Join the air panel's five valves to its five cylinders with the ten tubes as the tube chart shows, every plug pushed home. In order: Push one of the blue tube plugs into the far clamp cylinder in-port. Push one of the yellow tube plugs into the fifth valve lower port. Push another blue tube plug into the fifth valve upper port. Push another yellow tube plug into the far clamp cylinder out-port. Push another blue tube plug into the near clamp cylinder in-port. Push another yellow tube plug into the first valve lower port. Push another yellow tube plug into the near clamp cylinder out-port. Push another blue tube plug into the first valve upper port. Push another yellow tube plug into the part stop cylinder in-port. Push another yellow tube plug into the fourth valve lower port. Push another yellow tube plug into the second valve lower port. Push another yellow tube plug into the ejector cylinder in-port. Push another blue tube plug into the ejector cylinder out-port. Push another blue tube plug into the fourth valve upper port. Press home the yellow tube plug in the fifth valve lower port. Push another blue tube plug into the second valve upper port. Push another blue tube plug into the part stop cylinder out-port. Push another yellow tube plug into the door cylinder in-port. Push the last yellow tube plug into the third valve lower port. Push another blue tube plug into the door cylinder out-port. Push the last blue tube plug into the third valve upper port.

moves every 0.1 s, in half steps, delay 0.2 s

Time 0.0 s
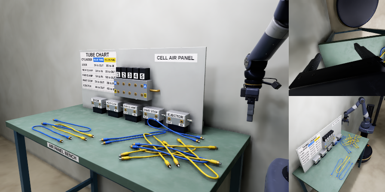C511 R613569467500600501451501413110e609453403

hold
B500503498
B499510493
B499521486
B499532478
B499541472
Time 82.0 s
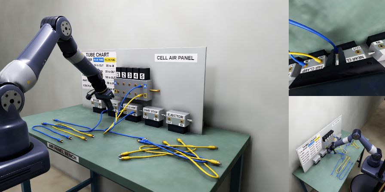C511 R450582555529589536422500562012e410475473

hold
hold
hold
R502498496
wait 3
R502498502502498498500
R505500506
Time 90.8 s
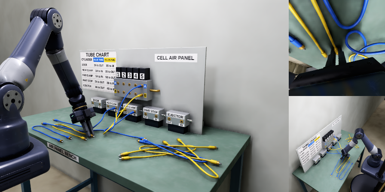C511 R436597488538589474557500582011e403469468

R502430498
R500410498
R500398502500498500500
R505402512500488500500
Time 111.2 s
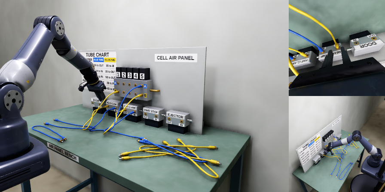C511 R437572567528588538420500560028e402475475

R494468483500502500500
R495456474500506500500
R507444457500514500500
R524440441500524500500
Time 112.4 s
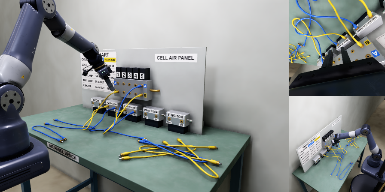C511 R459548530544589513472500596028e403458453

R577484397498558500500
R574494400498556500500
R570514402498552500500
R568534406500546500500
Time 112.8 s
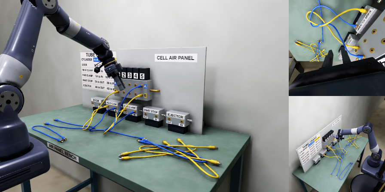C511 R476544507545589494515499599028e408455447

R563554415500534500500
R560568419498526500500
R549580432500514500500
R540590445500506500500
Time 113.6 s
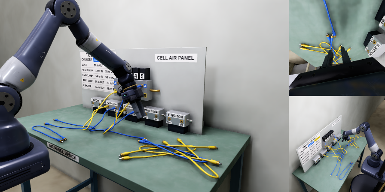C511 R498574478539590478549500587028e427464447

R498548500
R498528500
R500510498
R500502498
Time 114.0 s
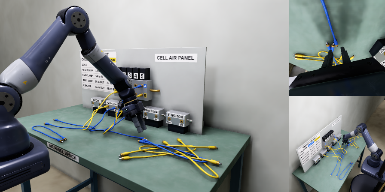C511 R498588477539589478549500587028e434471452

hold
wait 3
R498498500
hold
hold
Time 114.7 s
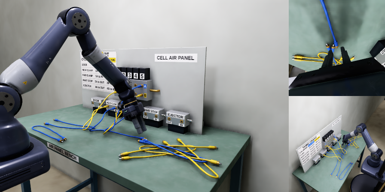C511 R498589477539589478549500587028e434472453

hold
R502510500500504498494
R504520500500508498500
R504532500500508500500
R504536500500508500500
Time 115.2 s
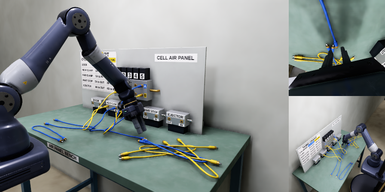C511 R498590477539589478550500587024e435473454

R504530500
R500520500
R500516498
hold
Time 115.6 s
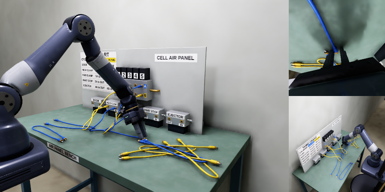C511 R499596478538589475554500584022e438478457

hold
hold
hold
hold
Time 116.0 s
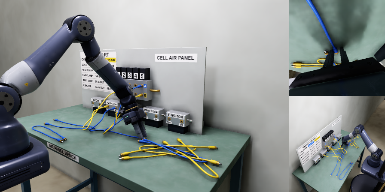C511 R499596478539589474554501584022e438478457

hold
hold
hold
R500508498
R500504498
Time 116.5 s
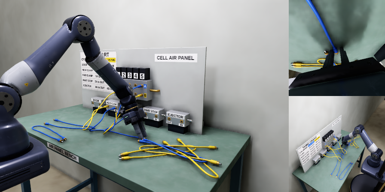C511 R499596478539589474554501584022e438478457

R500502498
hold
hold
hold
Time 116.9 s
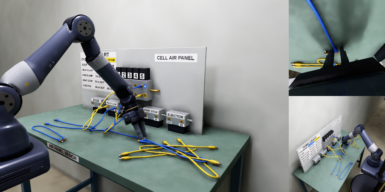C511 R499596478538589475554501584022e437478457

hold
hold
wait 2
R500496500
R500488498
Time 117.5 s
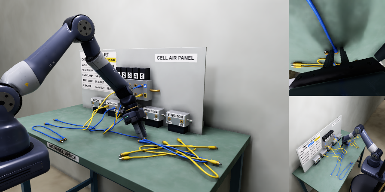C511 R499596478538589475554500584022e437478457

R500476498
R500470496
R500474496
R500480498
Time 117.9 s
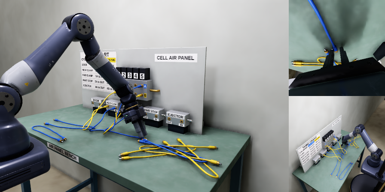C511 R499594478538589475554500584022e437476456

R500490498
hold
R500498498
hold
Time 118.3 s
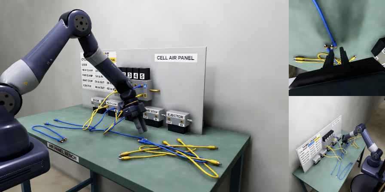C511 R499589478538589475554500584022e435474454

hold
R506502495
R513504493
R523508487500498500500
R529510485500496500500
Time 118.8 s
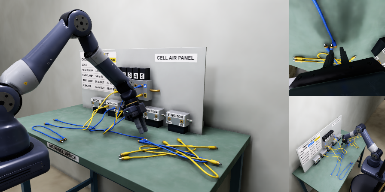C511 R500590477538589475554500584022e435474454

R531512485
R531512485500498500500
R521516490
R510522495
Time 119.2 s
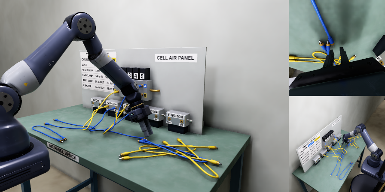C511 R507592474538589476553500585022e439476453

R504520498
R500514498
hold
hold
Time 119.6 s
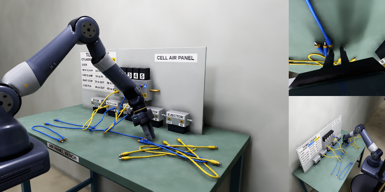C511 R509596474539589476552500585022e442480453

hold
R498500496
R495500492
R495498490
R495498490
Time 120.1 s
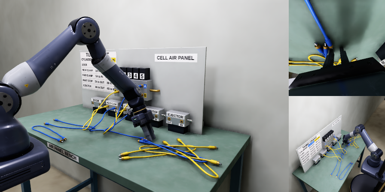C511 R509597473539589476552500585022e443480454

hold
hold
R494500501
R488500503
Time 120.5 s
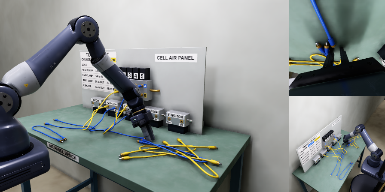C511 R508597472539589476552500585022e442479453

R483498508
R479498510
R477500511
R477500511
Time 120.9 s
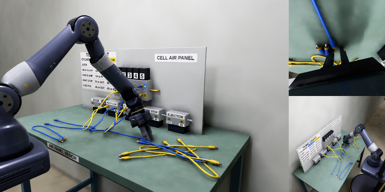C511 R506597473539589476552500585022e441479454

R477500513
R479500510
R483502508
R488504505
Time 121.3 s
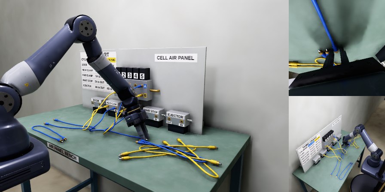C511 R501597476539589476552500585022e439478456

hold
hold
hold
R494502501
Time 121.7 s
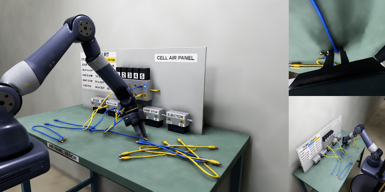C511 R499597477539589476552500585022e438478456

R494500503
R496498500
hold
hold
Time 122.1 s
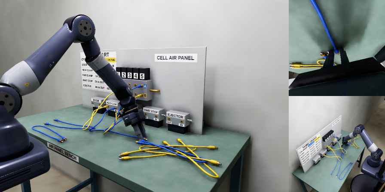C511 R499597477539589476552500585022e438478457

hold
hold
hold
R502498498
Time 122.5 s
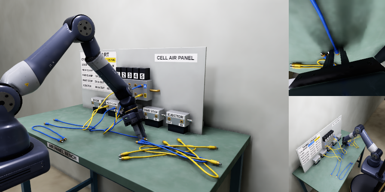C511 R499597477539589476552500585022e438478457

hold
hold
hold
R498500498502500500478
hold
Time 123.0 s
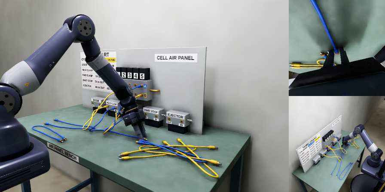C511 R499597477539589476552500585022e438478456

R500498498
hold
hold
hold
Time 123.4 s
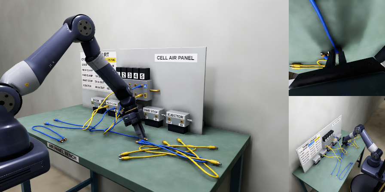C511 R499597477539589477552500585012e438478456

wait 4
R498500500
hold
hold
hold
R498488498
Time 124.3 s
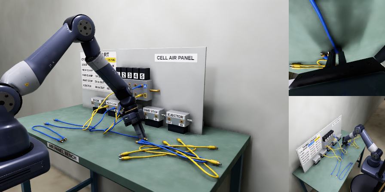C511 R499597477539589477552500585011e438478456

R498474498
R500450498
R500428498
R500406498
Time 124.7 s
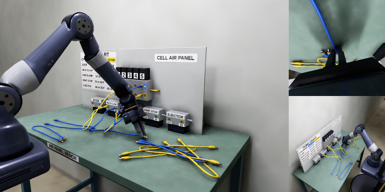C511 R499594477539589477552500585011e437476456

R498392500498498500500
R491390511498490500500
R482394524500482500500
R468402544500468500500
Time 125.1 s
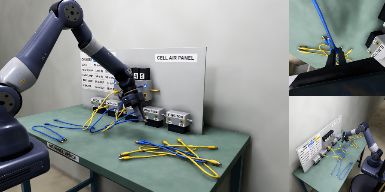C511 R498573478539589477551500586011e429466449

R458416559500456500500
R451428572500448500500
R446434578502444502500
R443444583502442502500
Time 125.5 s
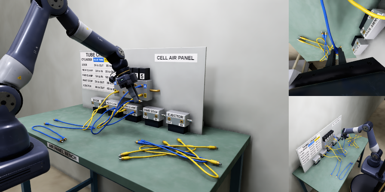C511 R491553489544589488526500597011e418457443

R441454583500440502500
R440466581500440500500
R440474581502440502500
R440480579500442502500
